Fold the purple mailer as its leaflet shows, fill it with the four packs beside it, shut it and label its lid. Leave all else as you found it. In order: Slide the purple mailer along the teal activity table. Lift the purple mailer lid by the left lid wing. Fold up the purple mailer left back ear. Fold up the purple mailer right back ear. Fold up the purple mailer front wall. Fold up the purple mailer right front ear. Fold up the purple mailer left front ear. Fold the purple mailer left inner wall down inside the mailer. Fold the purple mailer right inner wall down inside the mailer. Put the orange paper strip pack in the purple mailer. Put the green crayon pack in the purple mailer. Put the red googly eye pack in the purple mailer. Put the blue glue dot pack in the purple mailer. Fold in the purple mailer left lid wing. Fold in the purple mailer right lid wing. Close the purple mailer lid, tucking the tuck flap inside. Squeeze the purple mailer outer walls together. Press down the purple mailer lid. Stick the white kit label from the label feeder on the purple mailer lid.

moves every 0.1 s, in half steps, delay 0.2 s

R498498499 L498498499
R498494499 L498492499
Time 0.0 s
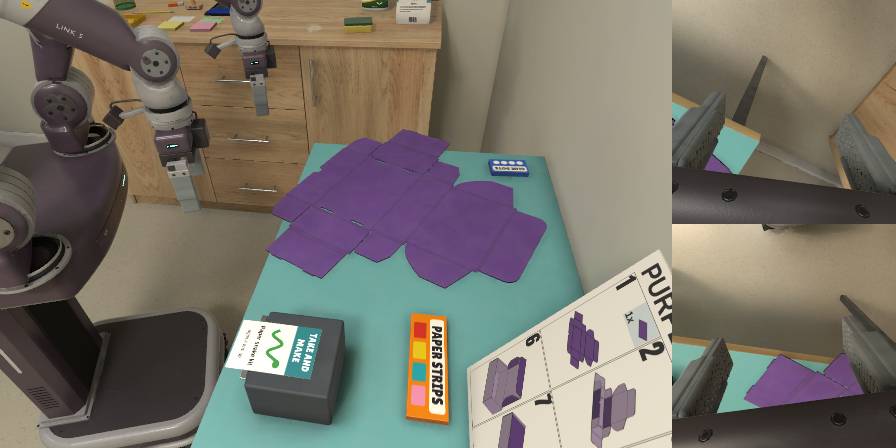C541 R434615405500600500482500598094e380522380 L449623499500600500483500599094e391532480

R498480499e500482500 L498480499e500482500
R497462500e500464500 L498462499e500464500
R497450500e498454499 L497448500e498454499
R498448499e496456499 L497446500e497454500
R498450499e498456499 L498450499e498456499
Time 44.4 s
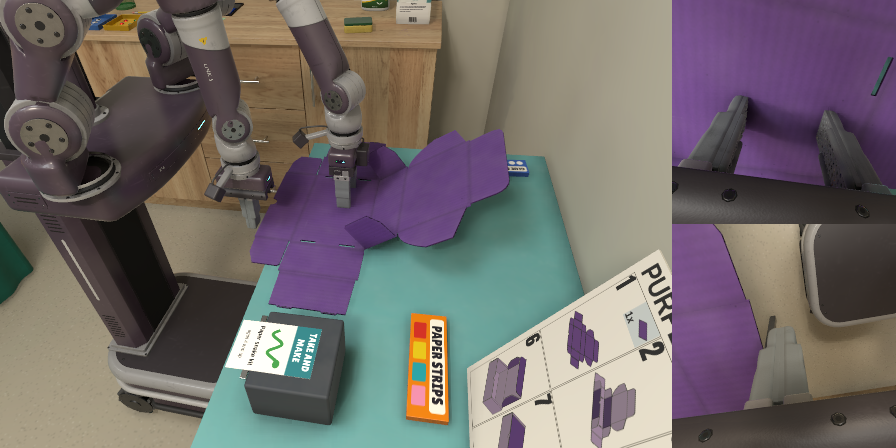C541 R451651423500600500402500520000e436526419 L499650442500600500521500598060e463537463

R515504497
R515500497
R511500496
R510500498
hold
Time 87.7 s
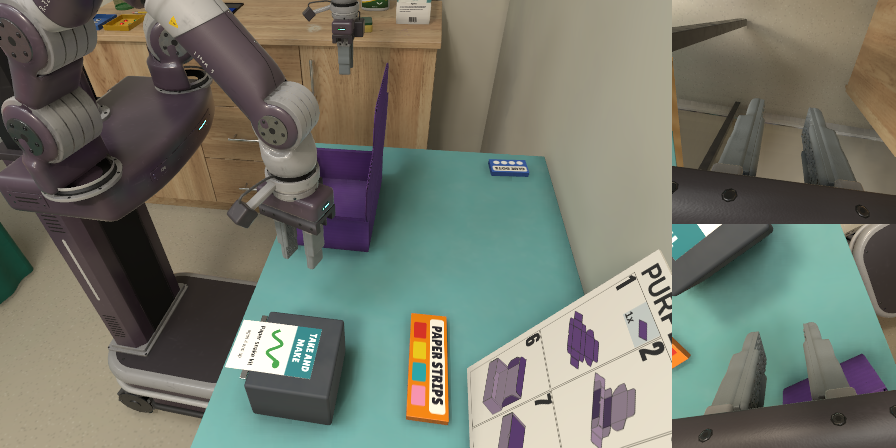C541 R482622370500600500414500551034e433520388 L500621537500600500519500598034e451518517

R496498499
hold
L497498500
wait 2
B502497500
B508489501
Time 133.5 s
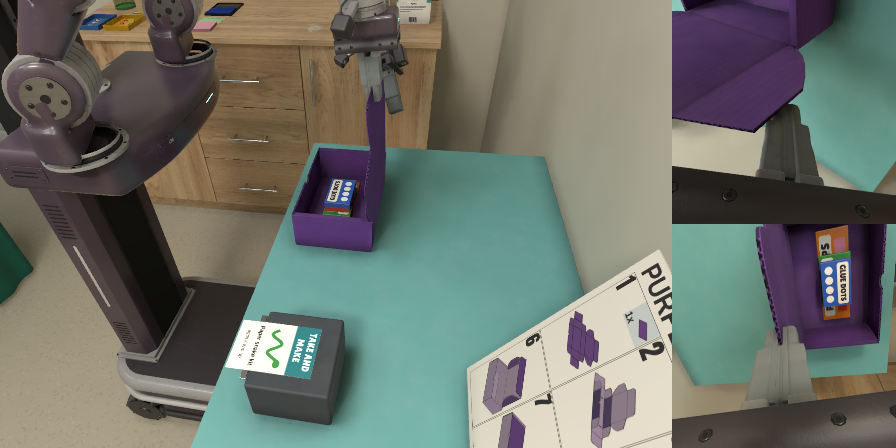C541 R511585425512599497402512518002e442501412 L524614465520572434539556573000e470518500

L441498474
L451500456
L464500446
L479498444
L492498447
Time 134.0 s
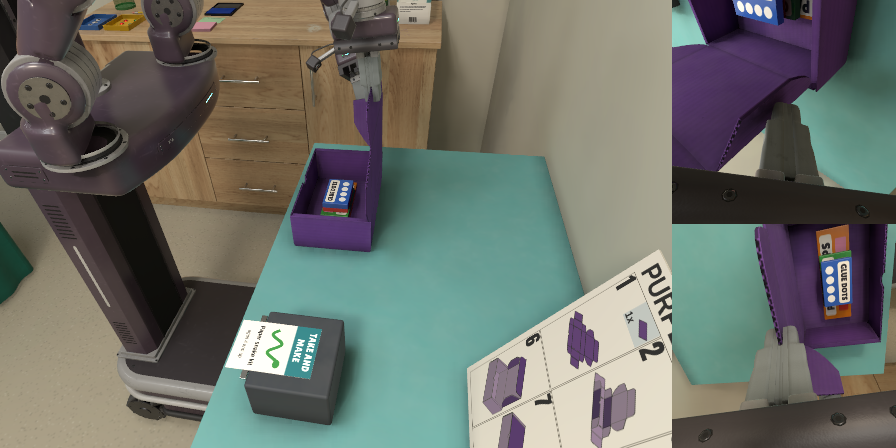C541 R511585425511599498402512517002e442501412 L510614460521572434539556573000e462513497

L504498451
L516498456
L521496465
L520496473
L515498482
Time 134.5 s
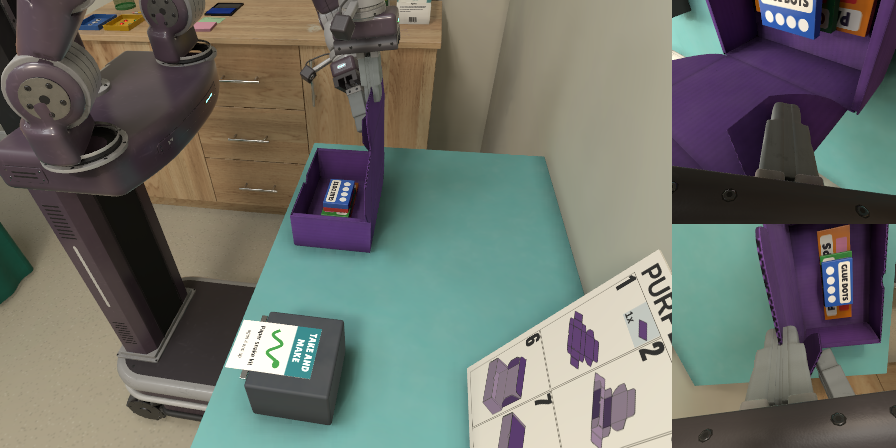C541 R511585425512599497402512518002e442501412 L509614447520572434539556573000e461513489

L509496492
L487496503
L464498515
L445498535
L437496554
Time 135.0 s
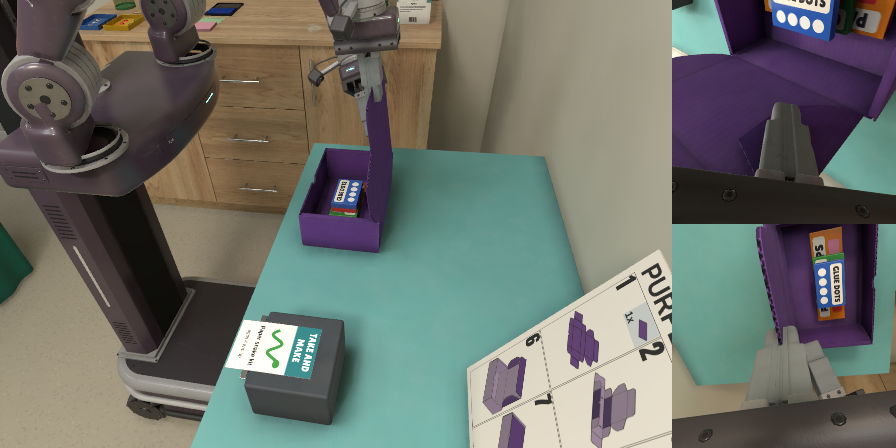C541 R511586425513599497403513518002e442501412 L512614443520572434539556573000e462514487

L443486575
L457476586
L474480559
L489492522
hold
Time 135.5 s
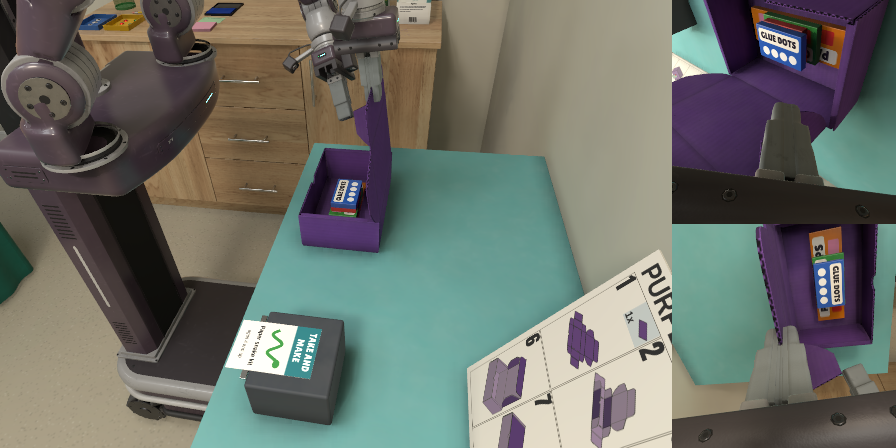C541 R511585425512599497402513518002e442501412 L498611459521572433539556573000e454508496

hold
hold
hold
R497498500500500500538 L500476484521522484540
R498498493 L506456468544542469540
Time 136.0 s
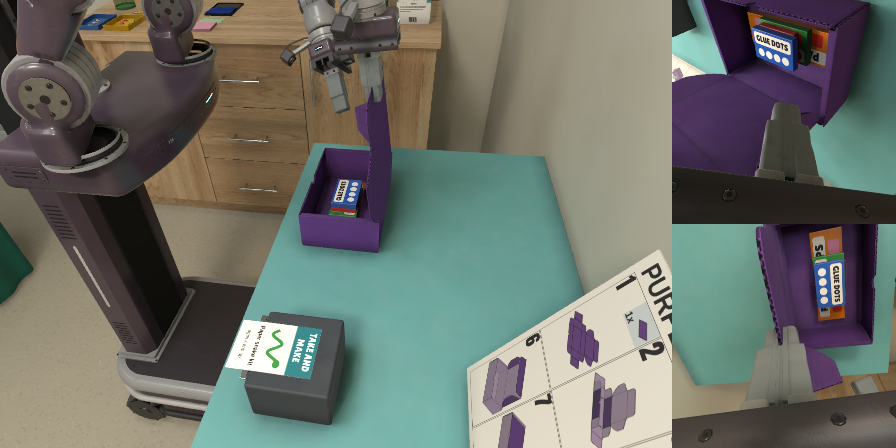C541 R511586425512599498402513518002e442501412 L497610461520572433539557573000e453508498

R489496457 L508444460555552462540
R480494418 L505444460556552461528
R477494397505504497500 L506444461555552462500
R475496396509512492500 L506446461555552462500
R474502400514524483500 L508448462554552464500
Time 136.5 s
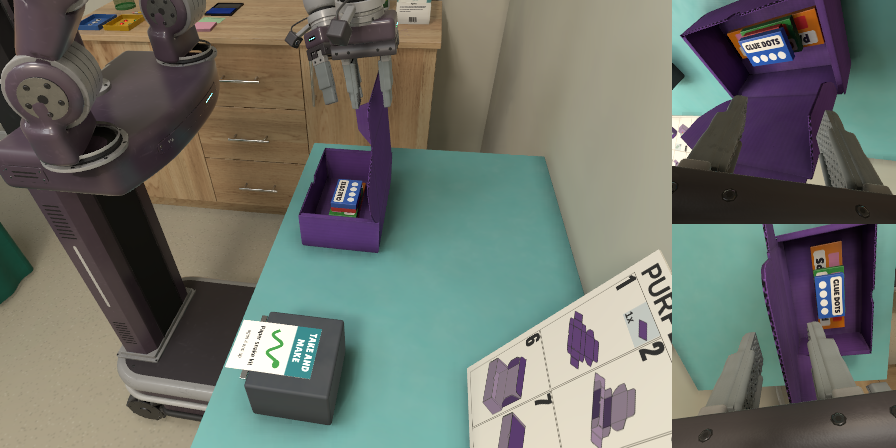C541 R510585417512599498402513518040e440499408 L499600455521587455572517567065e442498489

R473508404521534478460 L510450464552552465500
R474518421530546483500 L515452463549550466500
R480528439536556494500 L527452458545548468500
R488538456541562503500 L547458450535544477500
R491546464543564507500 L565470445525540492500
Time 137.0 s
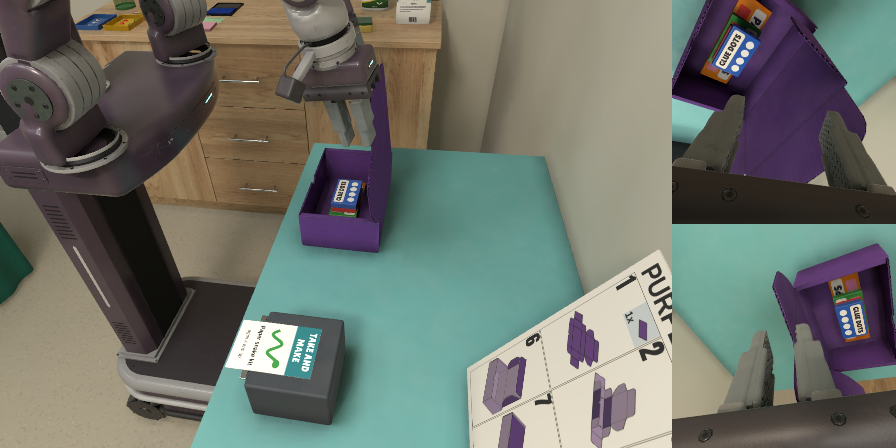C541 R504587392526596510412520544007e431495396 L502587444537592485592467522065e435491481

R492548470545564509500 L563500453517530517500
R490548471546562510500 L548526467515520538465
R492548472546562510500 L525528482510512545500
R493546474545562512500 L508516494506506536460
R504540477544558510500 L497506500502502520470
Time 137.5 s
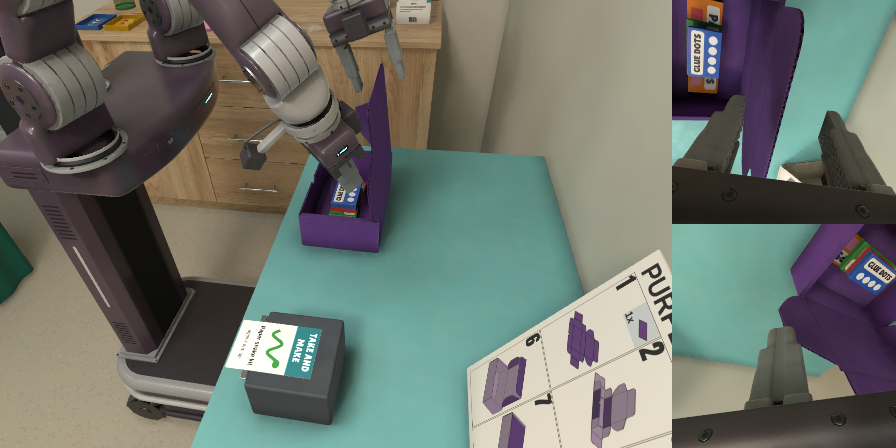C541 R501599381533589531451488586000e436500384 L516583432530595495594470484050e448498470

R520538483542548506500 L495502503501500508500
R552532494536526501500
R578526510528504497500
R572518545518494497500
R548512574
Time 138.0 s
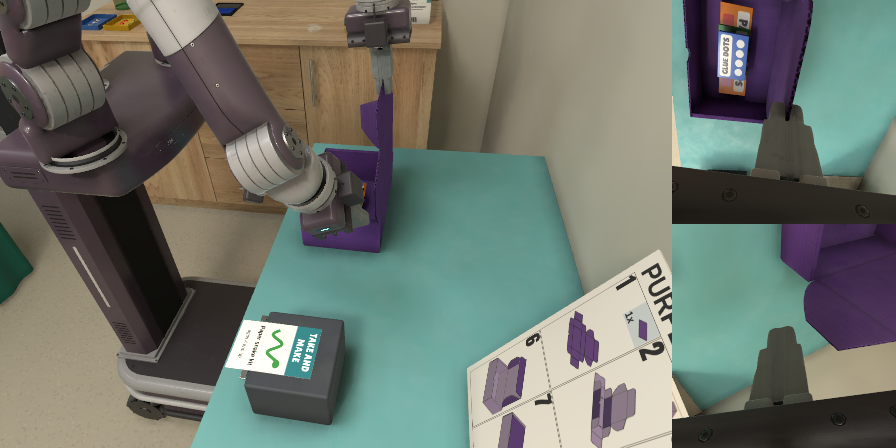C541 R506610376543577547493450587000e443513372 L516586431511599498597488481002e456503467

R518504562
R504496529
hold
hold
hold
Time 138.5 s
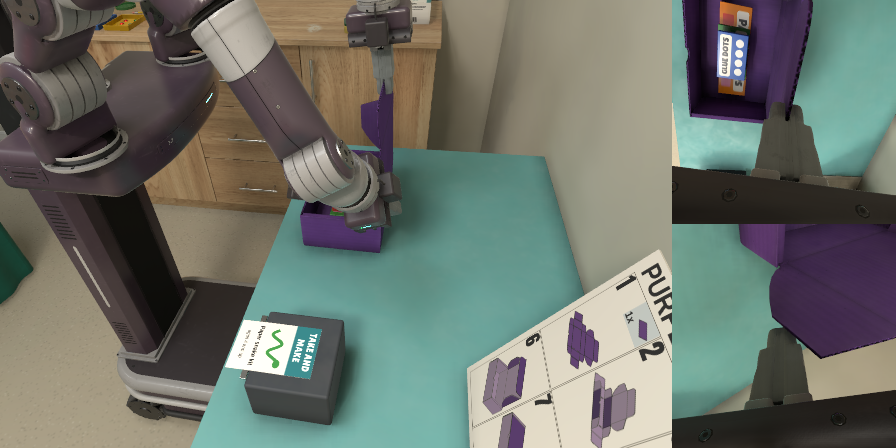C541 R517613387543572554491443582000e451519374 L517586431512599498598488481002e456503467

hold
R499498504
R499498507
hold
hold
R498498509 L499500502498500499500
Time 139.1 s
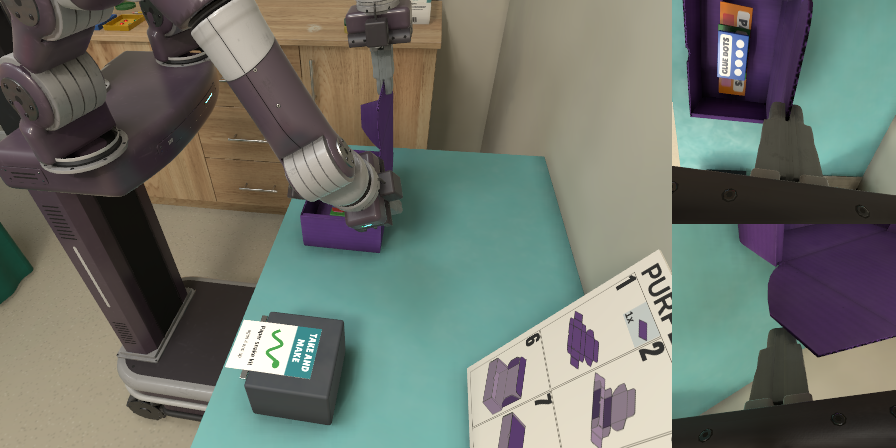C541 R517613387543572555490444582000e451519375 L517586431512599498598488481002e456503467

R487498518
R476498529
R457498532
R443498528
R442500535
R453500547
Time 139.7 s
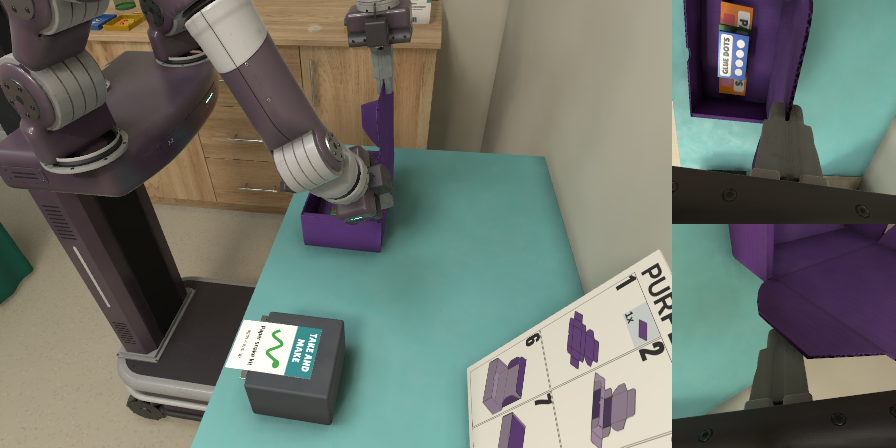C541 R513613391543572555490444582000e449516377 L517586431511599498597488481002e456503467

R470500558
R484498562
R500498560
R512498554
R522500545
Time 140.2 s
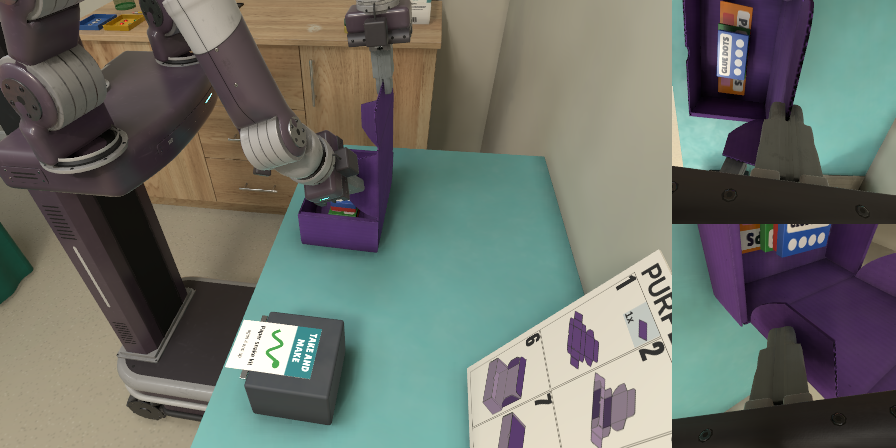C541 R504613403544572554491444582000e445512384 L516586431511599498597489480002e456503467

R530498536
R532498524
R528498516
R522498508
R512496505
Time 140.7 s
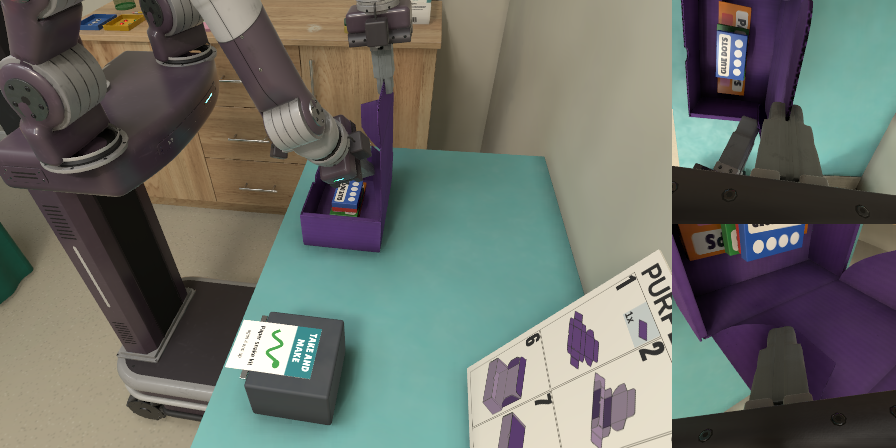C541 R509613413543572554490444582000e448513390 L517586431512599498597488481002e456503467

R489496504
R463498500
R437498489
R420496475
R418484452
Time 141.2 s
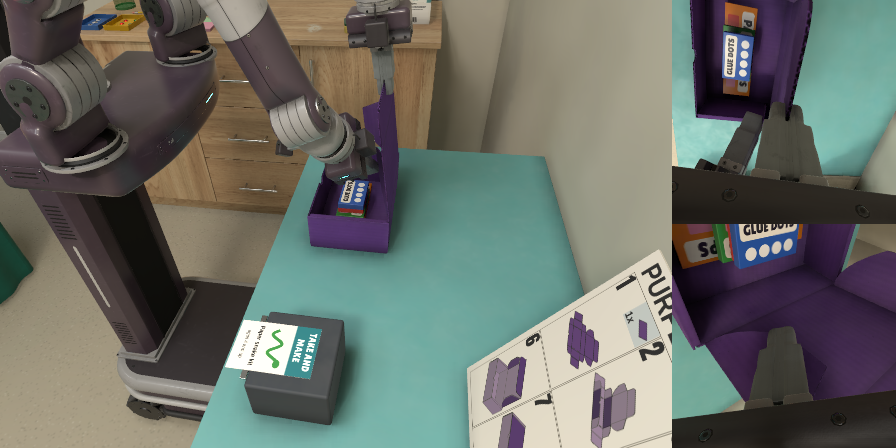C541 R509613414543572555490444582000e448513390 L517586431512599498597488482002e455503467

R428474437
R455480454
hold
hold
hold
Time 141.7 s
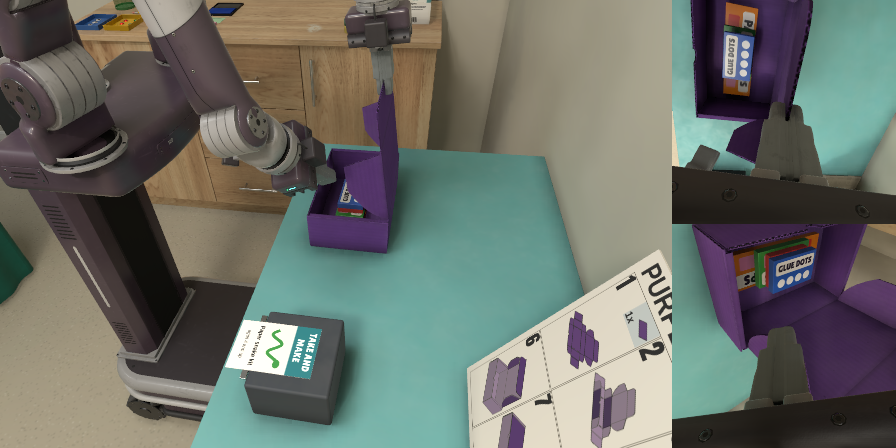C541 R492609403544571554490444582000e437507384 L517586431512599498597488481002e456503467

hold
hold
R496498499
hold
hold
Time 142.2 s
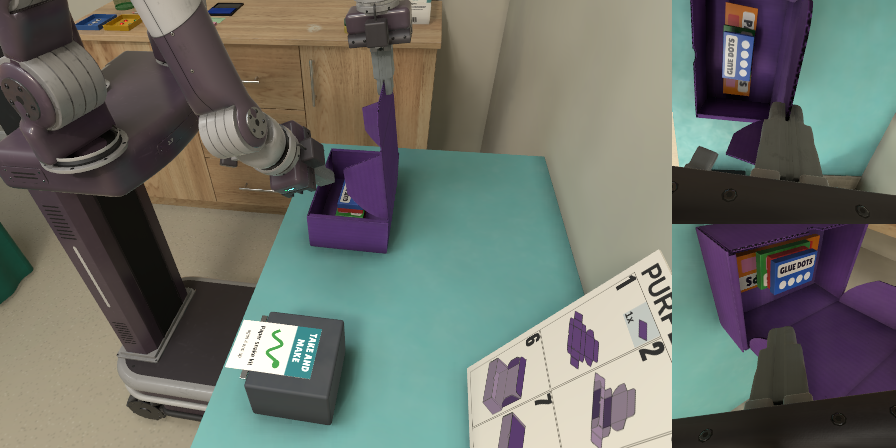C541 R492610403543572555490444582000e437507384 L517586431512599498597488481002e456503467

hold
R524498465486474491500 L450510513498500490534
R549498432472446484500e517510483 L405520523495500481500e422440528
R572504432461432481500 L399526525496500476500e419444529
R586512460457428480500 L418528520496500476500e438464518
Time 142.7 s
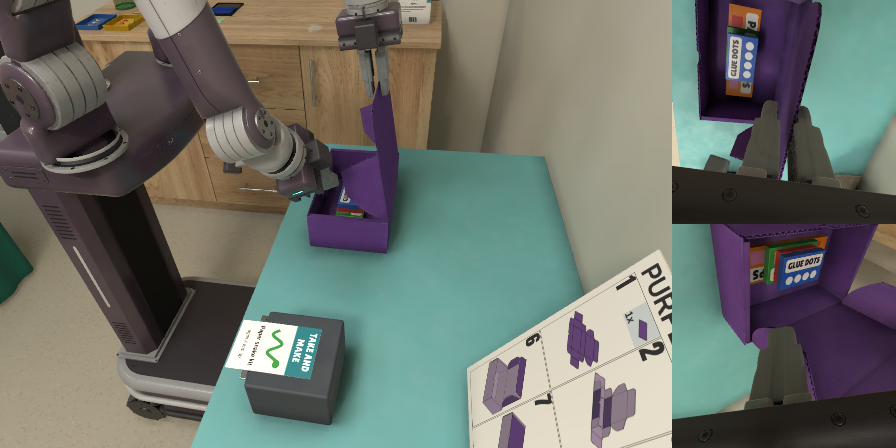C541 R495610398539574555478449583000e438507382 L511588432517599497597483482029e453501468

R596522497456426481500 L435536519496500476500
R595524527456426484500 L440540515497500479500
R569526561460428485500 L440544515496500483500
R545526587466430487500 L440546512492500491500
R529528600469432490500 L441550508491502511500
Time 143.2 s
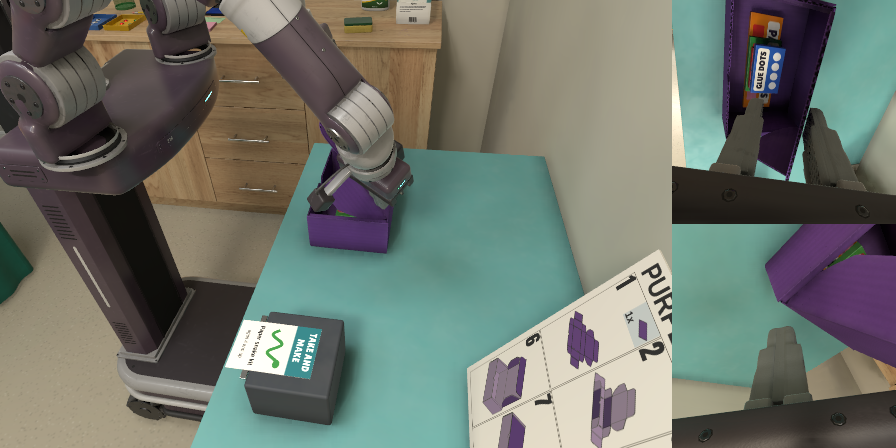C541 R517614394517588544422485561000e453518383 L491597436537593493591462482036e436492473

R522530599471438491500 L445550506493506528500
R513530584481460495500 L460544501493506530500
R505526566490486497500 L472538500492502525500
R499524557493498499500 L474536499494502523500
R497516544 L474538499492502525500
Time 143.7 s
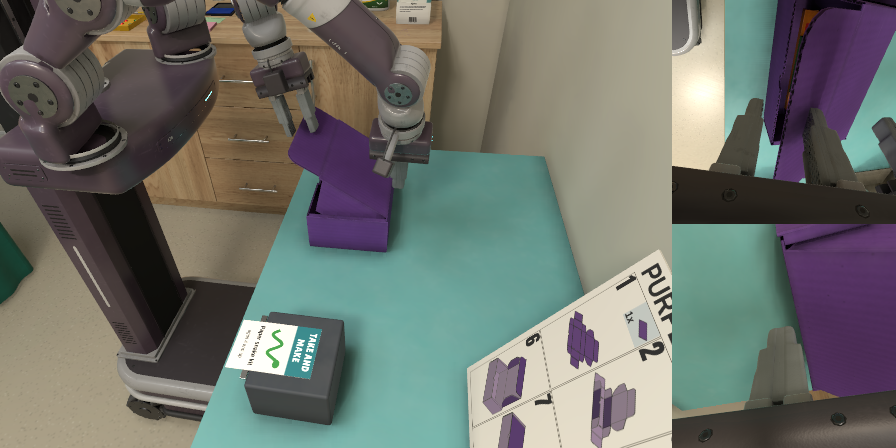C541 R523623418505596528402500519000e463526400 L479609437524596486595474481036e438493471

R496506523 L476542498491502526500
L478542495491502526500
L487526494493502518500
hold
hold
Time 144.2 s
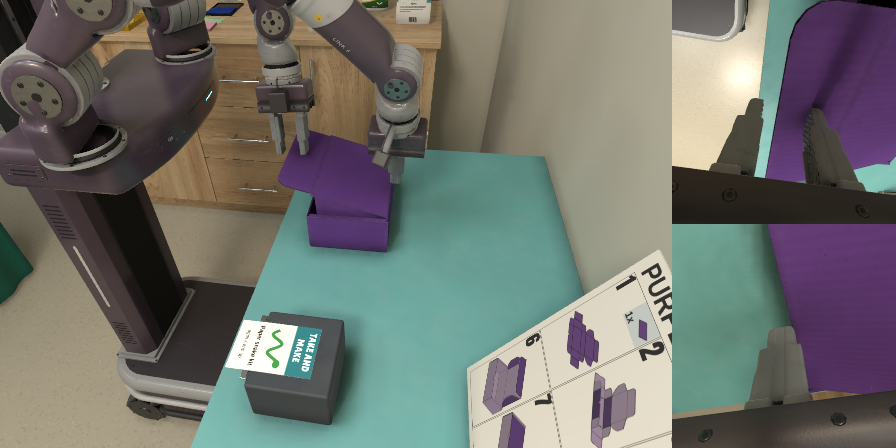C541 R522626425505597525402500519000e464528406 L473620437503598480598493481036e448499467

L497498500
R499502502 L494504501499500502500
R493516502500498500500 L482528500501498506500
R489528504500496500500e509512502 L469552500502496510500
R489526504e512506505 L473556501501496508500
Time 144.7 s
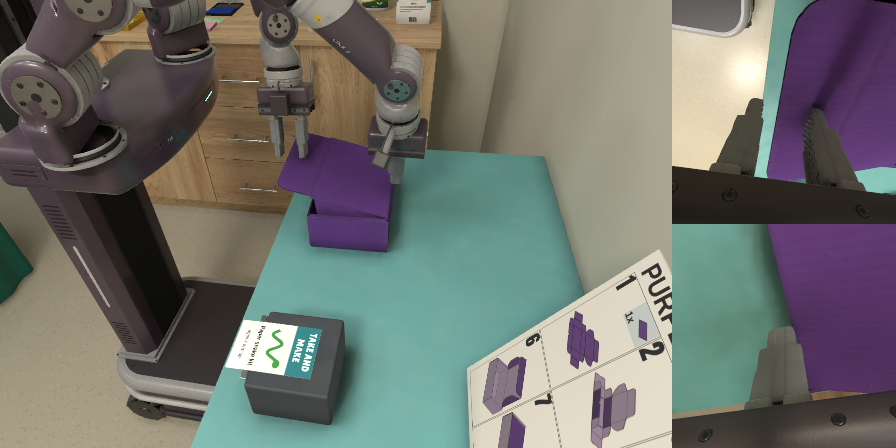C541 R522626425505597526402500519000e464528406 L472621437501598478598495481036e449500467

R495514503e509504502 L489546501e520536483
R496508502e504502501 L502540501e522534487
L508540499
L518534497
L527526496
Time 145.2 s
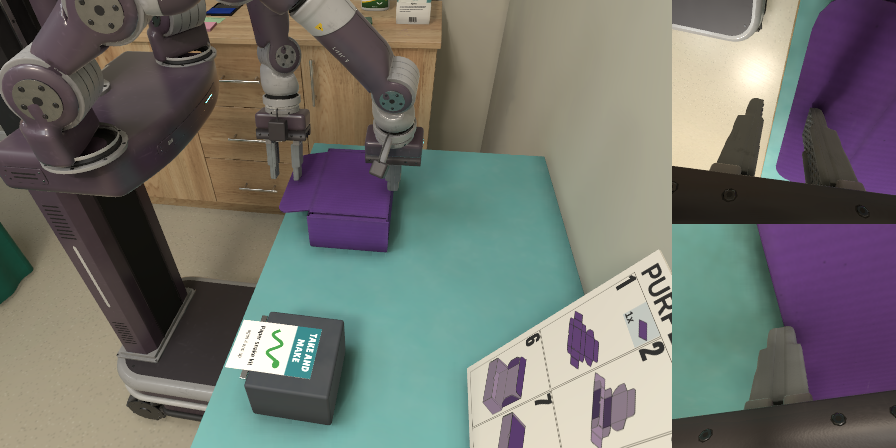C541 R521630425505597526401501517000e466529406 L469634437497598479599500483036e454510462

L531514494
L531500494
L528486495
L525474495
L522466495
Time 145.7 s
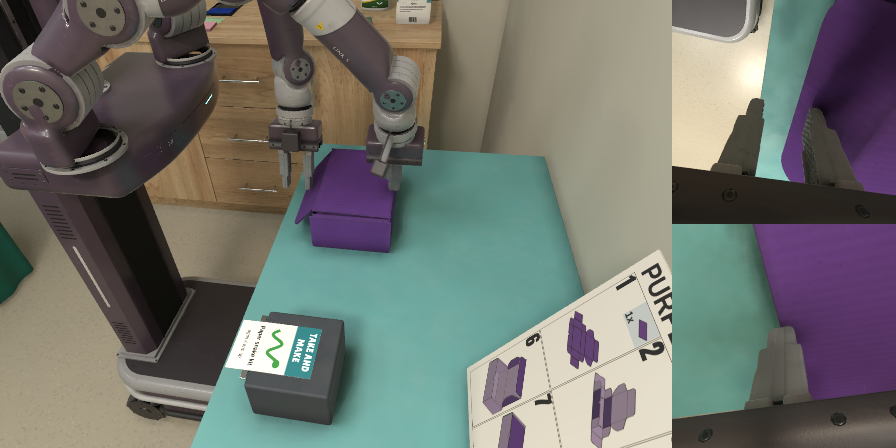C541 R522630425505597525401501517000e466529406 L474638436496598479599501483035e459516461

R493508502 L522460495
L518458497
L515458497
R493506502 L515462497
L517466498
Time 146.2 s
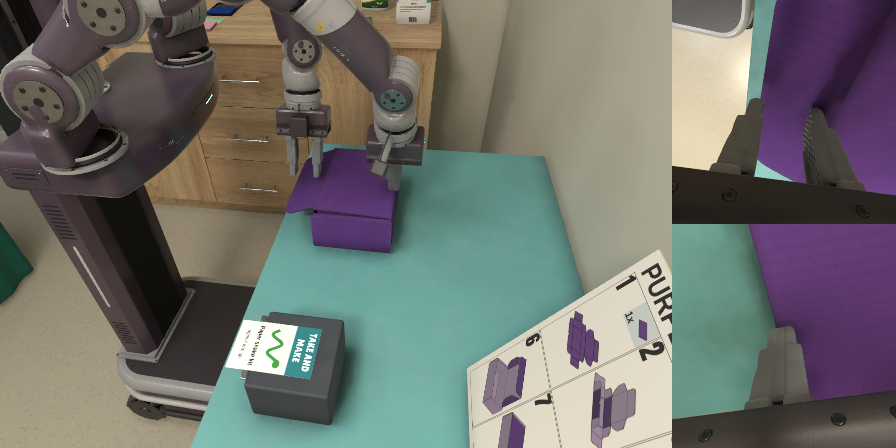C541 R522630425505597525401501517000e466529406 L479629436496598479599500484036e458510463

R494506501 L521470497
R496506502 L522472495
L513484497
L504494501
hold
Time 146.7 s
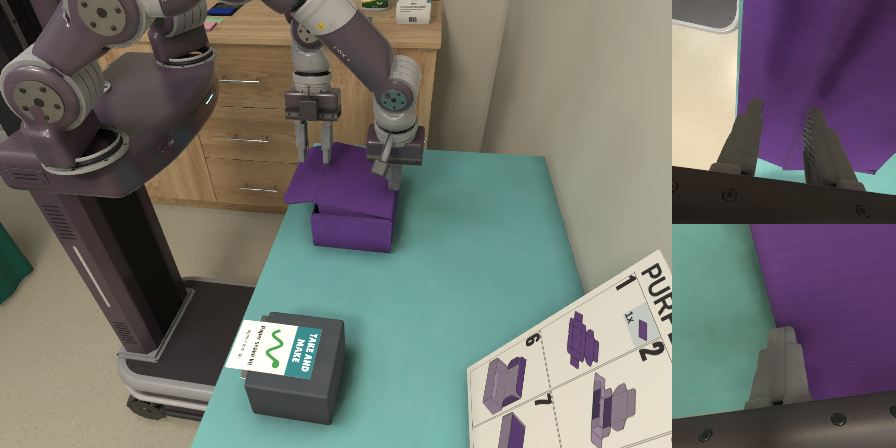C541 R522630425505597525401501517000e466529406 L484621435497598479599500483036e456505466

hold
L497512500
R493504502 L494526501
R490502502 L492532501
R485500503 L489530501
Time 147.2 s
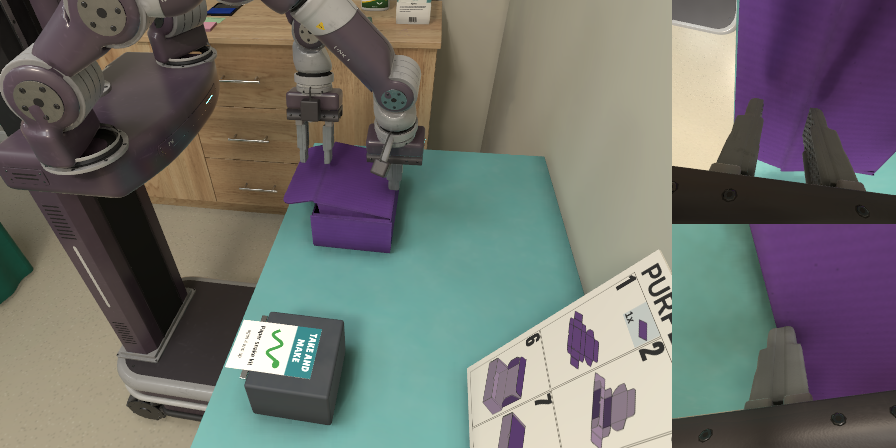C541 R522630425505597525401501517000e466529406 L484623435497598479599500483036e457506466

R475496505 L485528503
R469494506 L482522503
R469494506 L481512505
R473498504 L479502503
R481504505 L472494505
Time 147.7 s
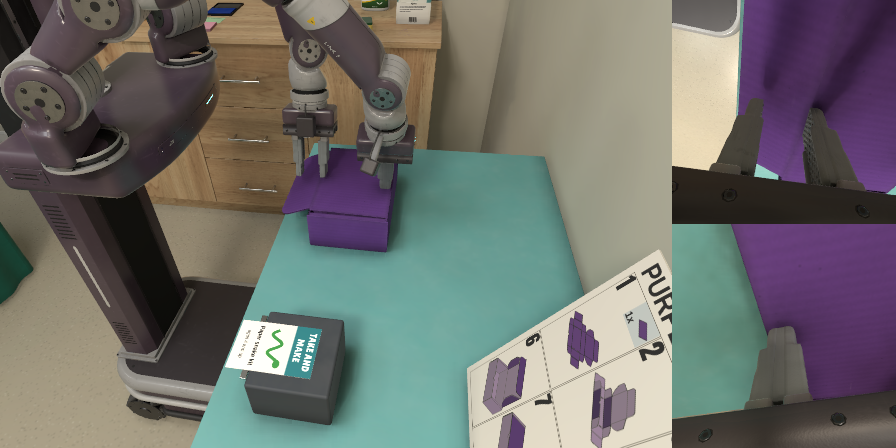C541 R517629426505597526401500517000e464527407 L481630435497598479599500483036e459510463

R487508503 L464484506
R492510501 L461464506
R492514501 L464452506
R492514501 L478466505
hold
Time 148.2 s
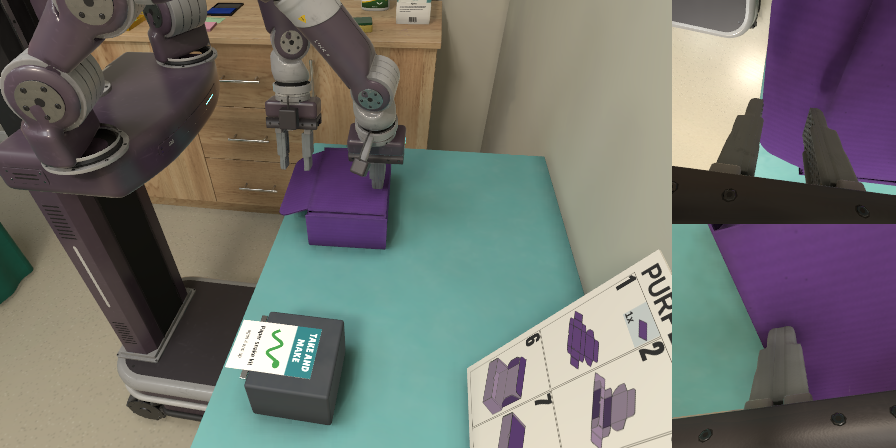C541 R514630427506597526401501517000e462525407 L474625436497598479599499484036e454506464

L500498500
hold
R493512502 L497498500
R493502502 L486492501
R496490502 L473486504500498500500
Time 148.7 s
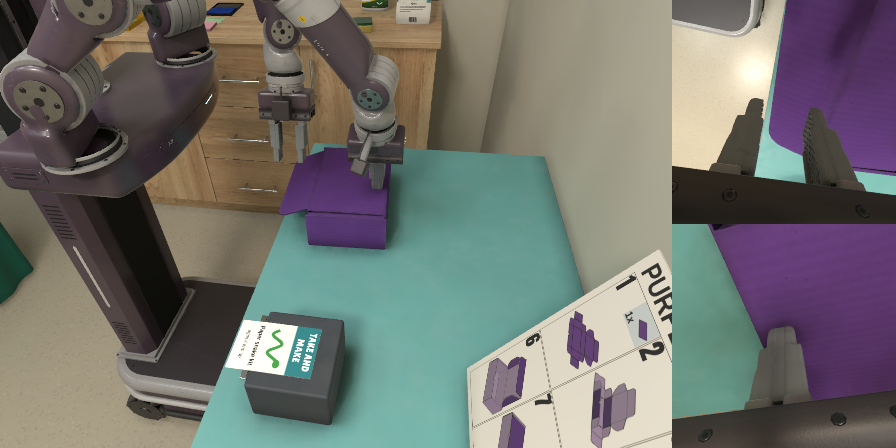C541 R514630427505597525401501517000e462525407 L472622437497598479599500483036e451503466

R508480506502498501500 L466484506500496500500
R521476509500496500500 L465484507500496500500
R532488508500494500500 L465484507
R537496502 L469486506500498500500e482486503
R525500498500498500500 L479492503e492492501
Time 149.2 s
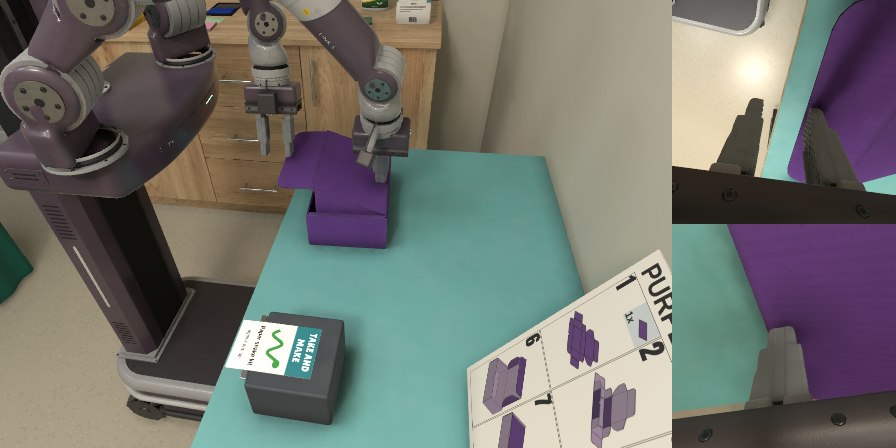C541 R516627428504597525401500515000e462524408 L465619438498598479599499486036e446499468

Le498496499
hold
hold
hold
hold
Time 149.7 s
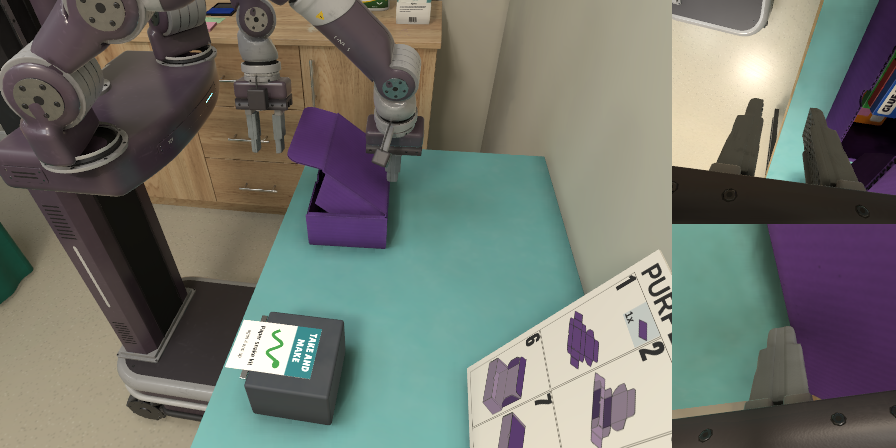C541 R521627428503597526401500513000e465527408 L462618438498598479599499487036e443497468

L499500502
hold
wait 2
R505504507 L505482494509500511500
R513510513 L514466493519502518500
R516518516 L520460498528502523500
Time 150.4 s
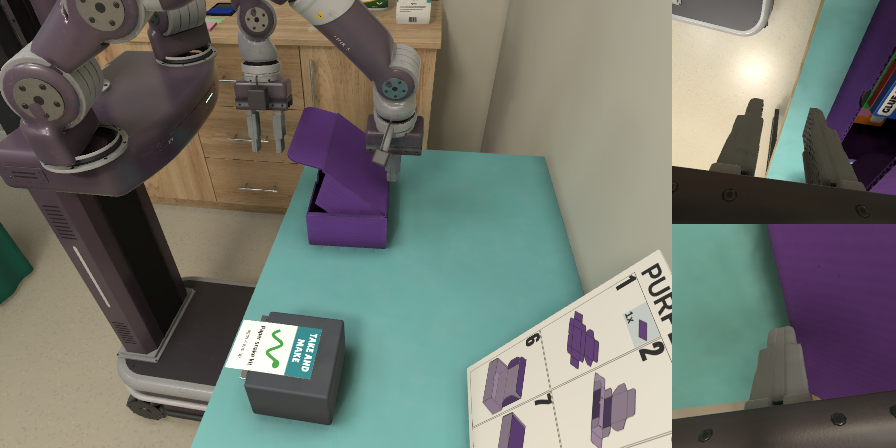C541 R521627428503597526401500513000e465527408 L462617438497598479599500486036e443497468

R510526513 L523454498531502526500
R502528510 L520454498529502524500
R495528506 L511472499
R489524504 L502492501506500505500
R490512502 L499498502
